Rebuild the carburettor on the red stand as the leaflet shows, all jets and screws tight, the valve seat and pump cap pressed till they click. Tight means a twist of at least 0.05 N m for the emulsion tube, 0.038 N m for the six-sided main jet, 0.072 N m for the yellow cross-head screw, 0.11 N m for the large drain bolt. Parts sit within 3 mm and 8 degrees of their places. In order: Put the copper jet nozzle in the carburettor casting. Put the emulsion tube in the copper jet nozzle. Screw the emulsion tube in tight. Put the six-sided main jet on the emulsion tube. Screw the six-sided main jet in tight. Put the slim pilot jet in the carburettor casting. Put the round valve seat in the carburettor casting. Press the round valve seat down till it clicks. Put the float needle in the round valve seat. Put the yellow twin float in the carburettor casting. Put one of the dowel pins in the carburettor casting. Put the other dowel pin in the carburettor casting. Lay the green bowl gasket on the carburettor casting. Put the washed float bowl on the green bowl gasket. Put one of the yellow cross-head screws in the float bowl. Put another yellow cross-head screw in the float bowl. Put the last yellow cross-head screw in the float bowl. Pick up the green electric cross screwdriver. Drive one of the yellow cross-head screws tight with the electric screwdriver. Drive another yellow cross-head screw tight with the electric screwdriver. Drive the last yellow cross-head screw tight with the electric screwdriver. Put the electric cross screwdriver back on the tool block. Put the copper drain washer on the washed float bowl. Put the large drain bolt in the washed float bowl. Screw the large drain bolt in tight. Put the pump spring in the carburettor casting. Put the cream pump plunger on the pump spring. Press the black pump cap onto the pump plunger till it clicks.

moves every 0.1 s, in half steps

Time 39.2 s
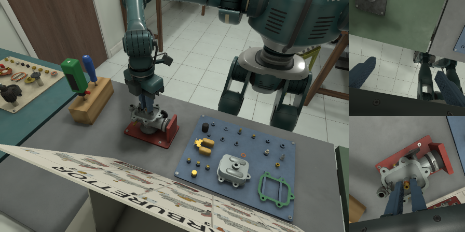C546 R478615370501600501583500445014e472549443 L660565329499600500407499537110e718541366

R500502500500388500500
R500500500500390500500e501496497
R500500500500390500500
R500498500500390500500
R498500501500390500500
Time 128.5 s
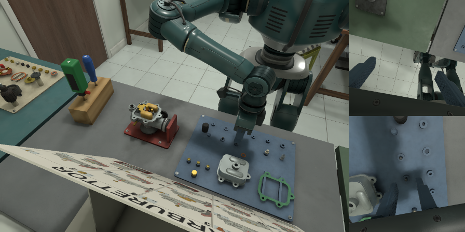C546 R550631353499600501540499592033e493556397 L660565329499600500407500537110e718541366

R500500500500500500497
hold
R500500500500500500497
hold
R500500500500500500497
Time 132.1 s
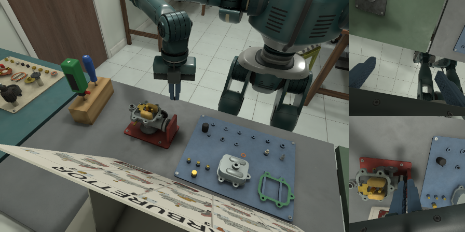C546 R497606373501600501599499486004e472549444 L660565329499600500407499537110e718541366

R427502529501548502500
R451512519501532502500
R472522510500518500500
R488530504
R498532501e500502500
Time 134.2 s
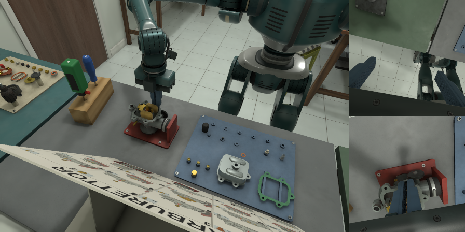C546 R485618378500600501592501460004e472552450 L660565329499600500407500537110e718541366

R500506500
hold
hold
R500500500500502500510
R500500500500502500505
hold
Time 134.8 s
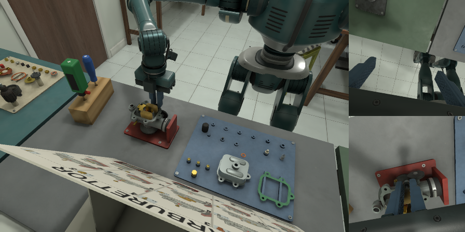C546 R485618378500600501591501459015e472552450 L660565329499600500407500537110e718541366

hold
hold
hold
hold
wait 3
R500480500
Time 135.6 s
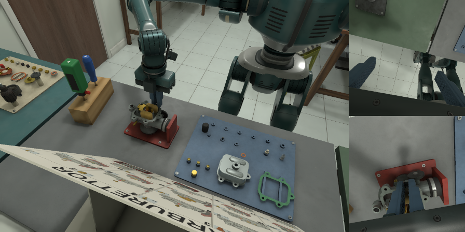C546 R485618378500600501591501459009e472552450 L660565329499600500407500537110e718541366

R502458499500496500506
R517446494500482500500
R534448487501462502500
R554470479501438502500
R571496472500420500500
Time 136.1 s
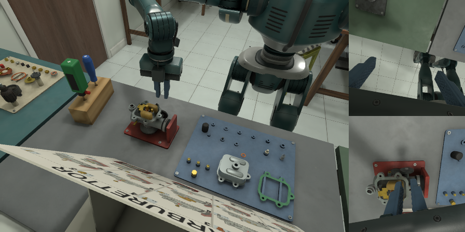C546 R492607375499600501599501486015e472549446 L660565329499600500407500537110e718541366

R578510469500412500500e506492445
R578514469500410500500e508490442
R578518469502410499500e511496438
R577522469502410499500e514502436
R575526470500410500500e517504437
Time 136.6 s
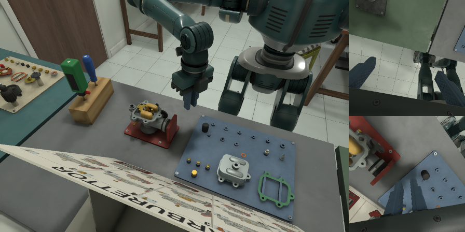C546 R513611367499600501576500565015e475548430 L660565329499600500407500537110e718541366

R574530473500410500500e521510435
R573534471502410499500e523508436
R573536471501410497500
R565534473500416500500
R556534478500426500500
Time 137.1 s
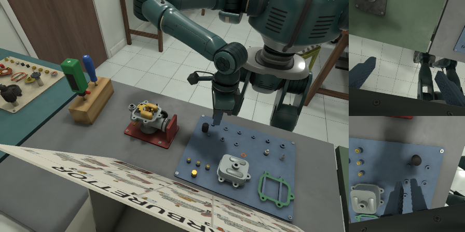C546 R533620359499600501501499600015e483551412 L660565329499600500407500537110e718541366

R539538484500450500500
R524542490499474498500
R510536497499490498500
R502528499
R500516500
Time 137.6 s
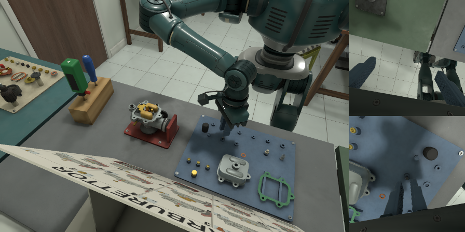C546 R539630357499600501476499597015e486556406 L660565329499600500407500537110e718541366

hold
hold
hold
R499512498
R500526500
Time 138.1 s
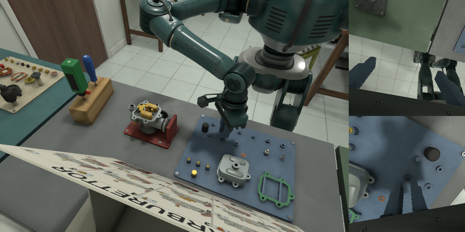C546 R539632357499600501476499597015e486557406 L660565329499600500407500537110e718541366

R500530500
R500524500
R500518500
R500516500
hold
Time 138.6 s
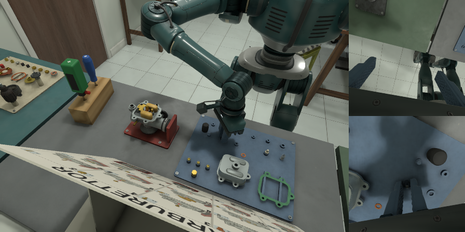C546 R539638357499600501476499597015e487560405 L660565329499600500407499537110e718541366

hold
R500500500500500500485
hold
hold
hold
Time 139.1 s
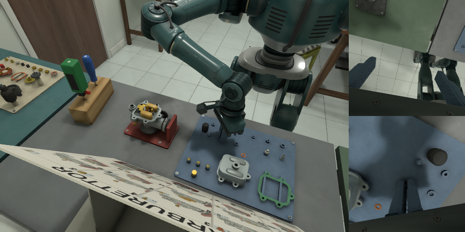C546 R539638357500600501476499597005e487561405 L660565329499600500407499537110e718541366

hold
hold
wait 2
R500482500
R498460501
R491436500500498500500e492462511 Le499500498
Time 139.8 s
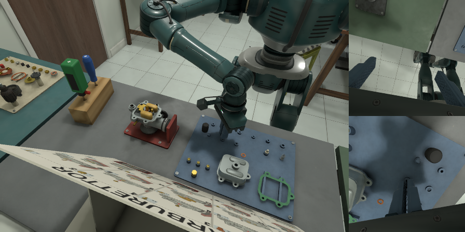C546 R539632357500600501476499597005e486559406 L660565329499600500407499537110e718541366

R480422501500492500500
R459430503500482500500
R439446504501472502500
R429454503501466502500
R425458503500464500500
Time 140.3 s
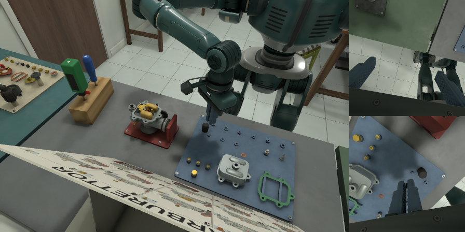C546 R524615358499600500455500589005e481550415 L660565329499600500407499537110e718541366

R422460502500464500500
R421464505500466500500
R419468504500466500500
R419476504501466502500
R419484504501464502500e492492529
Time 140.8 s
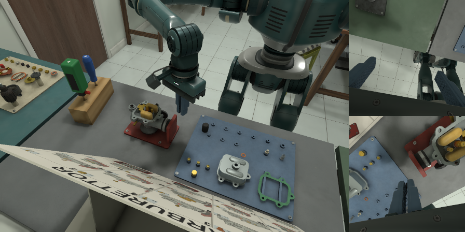C546 R502607358500600500428500570005e476548427 L660565329499600500407499537110e718541366

R416490503501464502500
R414494504500466500500
R417498505500466500500
R428502504501470502500
R443506503501476502500
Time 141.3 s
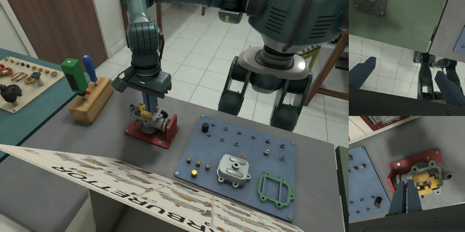C546 R481606359500600501411500545005e474549433 L660565329499600500407499537110e718541365

R462514501500484500500
R480522501
R493528499
R497532499
R500528500498500501500
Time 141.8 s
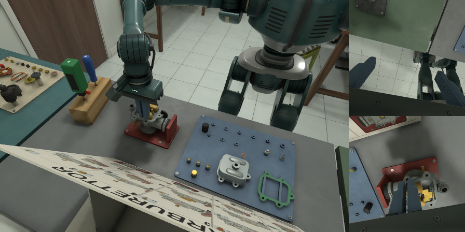C546 R477613360500600501409500540005e474551433 L660565329499600500407499537110e718541365

R501522502
R500512500
R500504500
hold
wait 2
R500502500
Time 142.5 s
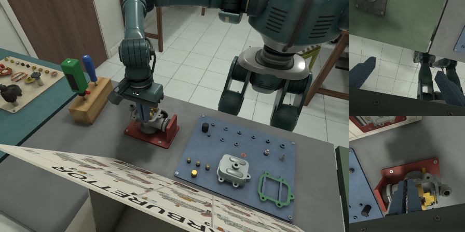C546 R477615360500600500408500540005e474552434 L660565329499600500407499537110e718541365

R500506500503498501500
R500506500
R502506499
R500506500
R500506500
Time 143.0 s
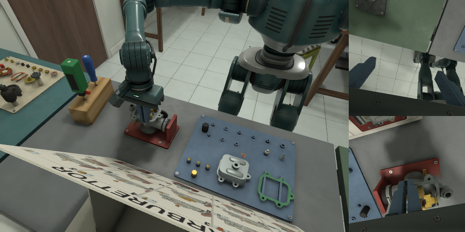C546 R477617360500600501408499539005e474553433 L660565329499600500407500537110e718541365

R500506500
R500506500
R500504500
R500504500
hold
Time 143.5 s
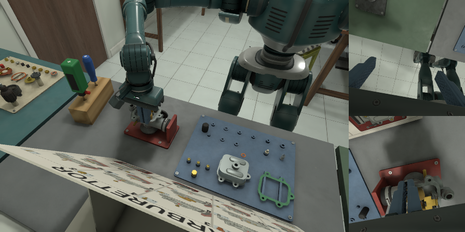C546 R477618360500600502408499540005e474553433 L660565329499600500407499537110e718541365

hold
R500502500500500500510
R500502500500500500505
hold
R500500500
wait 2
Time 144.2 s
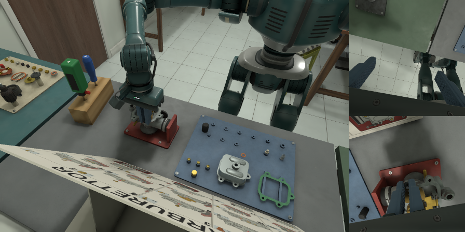C546 R477618360500600502408499540009e474553433 L660565329499600500407499537110e718541365

R500478500
R504458498500502500540
R520446490500510500540e503476489
R541448479500520500540e508472476
R568472465500534500540
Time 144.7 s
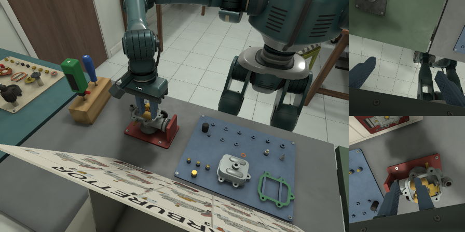C546 R481608357500600501412499547033e474549431 L660565330499600500407500538110e718541366

R587500455500546500540
R596512450499550498538
R596514450499548498500
R596516450500548500500
R595518449500550500500e538498431
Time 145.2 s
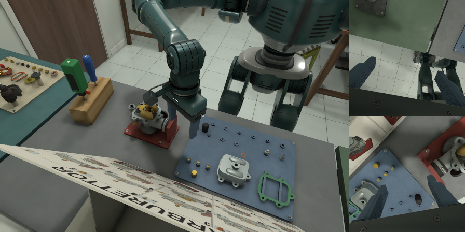C546 R507610344500600501440499580078e482549414 L660565330499600500407500537110e718541366

R596520450499550498500e546498427
R596522450499550498500
R594522451500550500500
R594520451500550500500
R596520450498550501500
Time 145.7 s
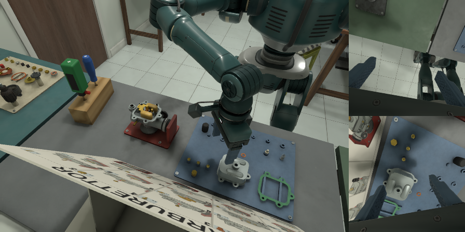C546 R533616331500600502484498599080e497550394 L660565329499600500407500537110e718541366

R594522451498550501500
R594522451500550500500
R594522451499548498500
R588520452497546499500
R577522458498542501500
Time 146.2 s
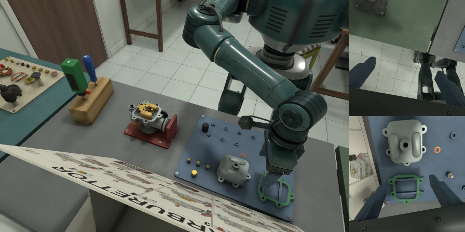C546 R559622318500600501530499595080e519555380 L660565329499600500407500537110e718541366

R555530472500530500500
R530538484500516500500
R512536492
R503526496
R500514500497500499500
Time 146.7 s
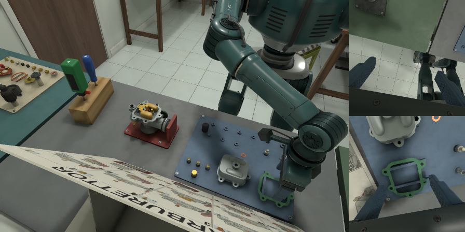C546 R567630314500600502544498590080e530560376 L660565329499600500407500537110e718541366

hold
hold
R499500498
hold
R500500500
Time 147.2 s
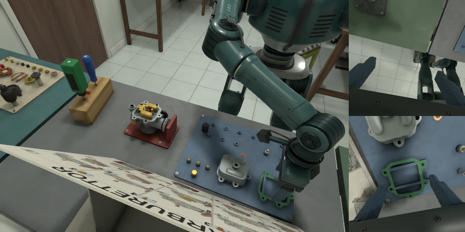C546 R567631314500600501544499590080e530561376 L660565329499600500407499537110e718541366

R500502500
R497512499
R495522498
R496526497
R497526499499500503500
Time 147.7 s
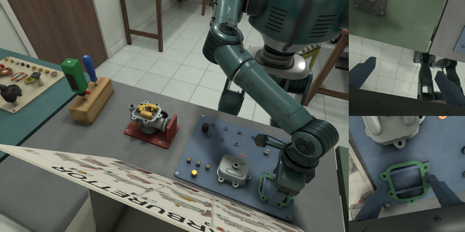C546 R566635313500600501544499590080e530563376 L660565329499600500407500537110e718541366

R498520501
R500516500500500500500
hold
hold
hold
R500500500500500500497
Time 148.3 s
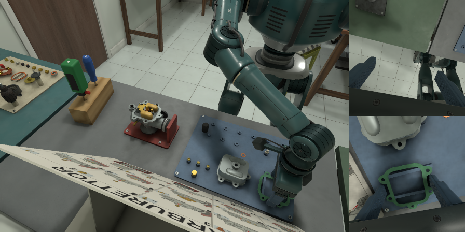C546 R566638313499600501544500590080e531565376 L660565329499600500407500537110e718541366

R500500500500500500496
hold
R500500500500500500497
R500500500
R500500500500500500497
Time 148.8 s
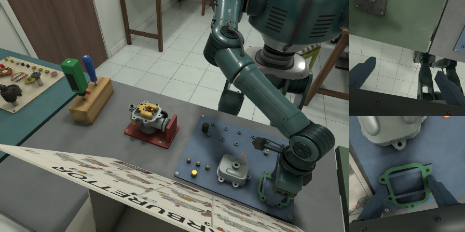C546 R566638313499600501544500590073e531565376 L660565329499600500407500537110e718541366

hold
hold
R500480500
R496458502
R481438512
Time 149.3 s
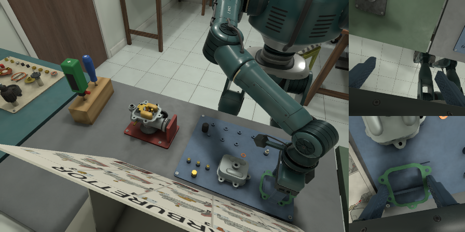C546 R566634313499600501544500590071e530562376 L660565329499600500407499537110e718541366

R461430525
R438442541
R421464552
R412476557502498499500e409468551
R412478557e417472557
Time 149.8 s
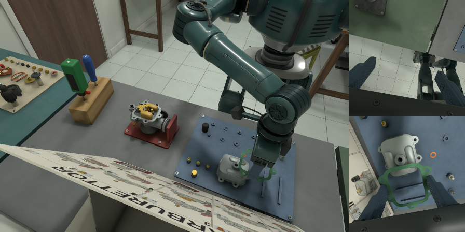C546 R549621324500600500543500590071e508552385 L660565329499600500407499537110e718541366

R410476558500498500500
R413476558
R412478557
R412478557503498501500
R410476558
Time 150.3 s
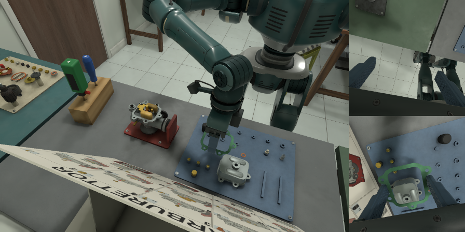C546 R525614340500600500542500591071e488548404 L660565329499600500407499537110e718541366

R412476557
R412480557
R412482557
R410484558500498500500e469494579
R410488558
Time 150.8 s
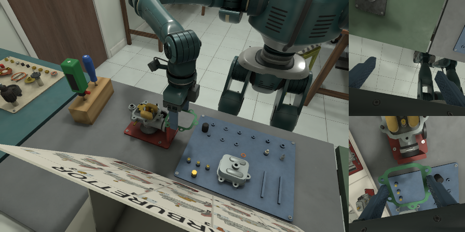C546 R500608355500600500541500591071e476546426 L660565329499600500407499537110e718541366

R412496557
R416498555
R426500548501498502500
R440504540
R459514526
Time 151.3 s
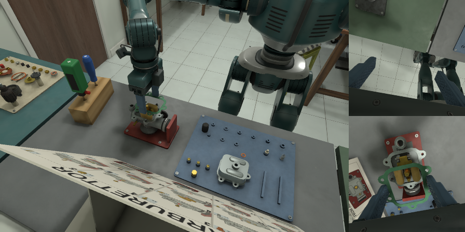C546 R479608369500600501540500592071e472549443 L660565330499600500407499537110e718541366

R480524513
R493528504
R498524501
R500514500
hold
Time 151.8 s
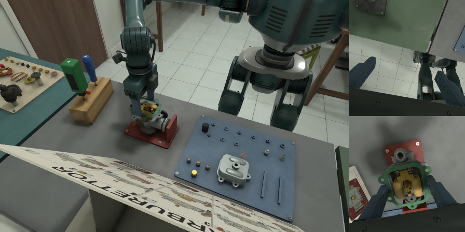C546 R476614371500600501540499592071e472551445 L660565329499600500407499537110e718541366

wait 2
R500500500
R500504500501502497500
R500506500
R500508500
R500508500
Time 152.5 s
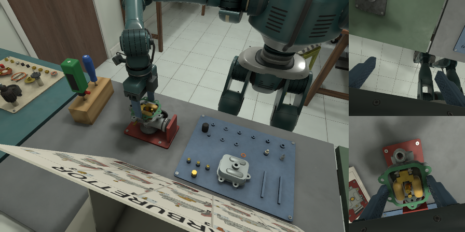C546 R476615371501600501541499591071e472551444 L660565329499600500407500537110e718541366

R500506500
R500504500
R500504500
hold
hold
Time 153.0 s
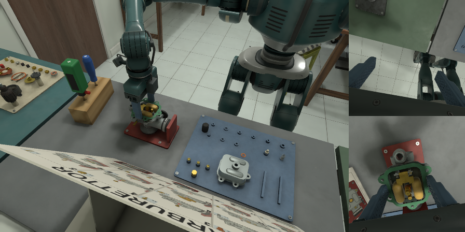C546 R476616371501600501541499591071e472552444 L660565329499600500407500537110e718541366

hold
hold
R501500502
hold
R500502500
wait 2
R500502500
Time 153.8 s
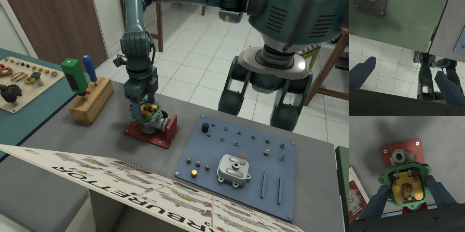C546 R476616371501600501541499591071e472552444 L660565329499600500407500537110e718541366

hold
R500502500
hold
R500502500
R500502500
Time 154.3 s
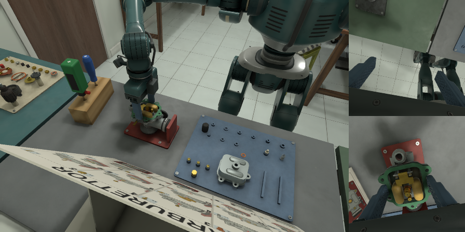C546 R476617371501600501541499591071e472552444 L660565329499600500407500537110e718541366

R500504500
hold
R500504500
hold
R500502500
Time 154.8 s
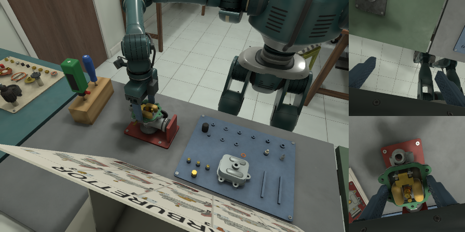C546 R476618371501600501541499591071e472552444 L660565329499600500407500537110e718541366

R500502500
hold
R500502500
hold
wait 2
R500500500500500500505
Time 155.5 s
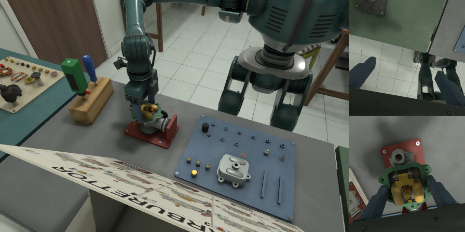C546 R476618371501600501541499591071e472552444 L660565329499600500407500537110e718541366

hold
hold
hold
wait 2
R500480500
R504458498e501484502
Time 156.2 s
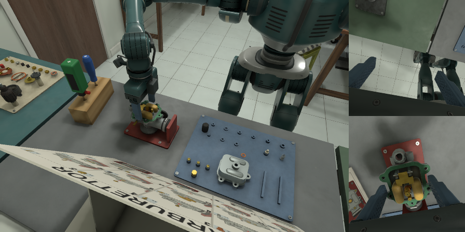C546 R476615371501600501541499591076e472552444 L660565329499600500407500537110e718541366

R520446487e503476492
R542450472
R564472454
R581498443
R588510439
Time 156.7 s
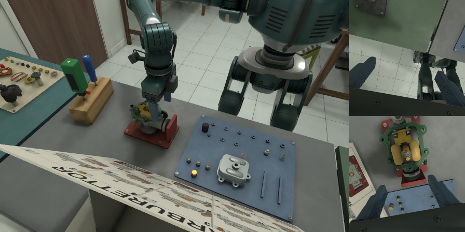C546 R492608360500600501541499591076e474547434 L660565329499600500407500537110e718541366

R588514439498500501500
R590516438e529496417
R588516439e535494419
R586518440
R587520437500498500500
